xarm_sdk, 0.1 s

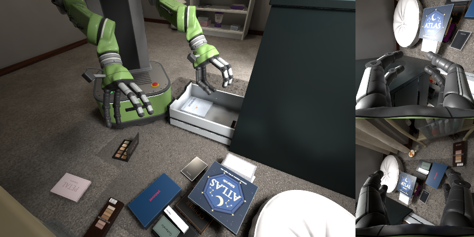R 638 -25 458, 67 8 -74, -50 -69 -53, 126, tips 18 -74 147, 18 74 147, -18 74 147, -18 -74 147. L 570 297 458, 62 28 -73, -53 -54 -65, 47, tips 18 32 147, 18 -32 146, -18 -32 146, -18 31 146. Camera 1030 16 783, -71 20 -67, 28 96 -2
right.set_servo_cartesian([638.0, -24.6, 458.2, -144.5, -24.8, -52.4])
right.set_gripper_position(850)
right.move_thumb(18.4, -73.9, 146.7)
right.move_index(18.4, 73.8, 146.7)
right.move_middle(-18.4, 73.7, 146.7)
right.move_ring(-18.4, -73.7, 146.7)
left.set_servo_cartesian([569.9, 297.4, 457.6, -138.2, -11.2, -53.9])
left.set_gripper_position(320)
left.move_thumb(18.4, 31.9, 146.9)
left.move_index(18.4, -31.5, 146.2)
left.move_middle(-18.4, -31.6, 146.2)
left.move_ring(-18.4, 31.5, 146.2)

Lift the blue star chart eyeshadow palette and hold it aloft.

right.set_servo_cartesian([662.3, -20.9, 468.2, -145.5, -35.7, -40.3])
right.move_thumb(18.4, -73.8, 146.7)
right.move_index(18.4, 73.6, 146.7)
right.move_middle(-18.4, 73.6, 146.7)
right.move_ring(-18.4, -73.6, 146.7)
left.set_servo_cartesian([586.2, 288.5, 461.4, -133.3, -9.0, -60.8])
left.move_thumb(18.4, 31.8, 147.0)
left.move_index(18.4, -32.0, 146.3)
left.move_middle(-18.4, -32.0, 146.3)
left.move_ring(-18.4, 31.9, 146.3)
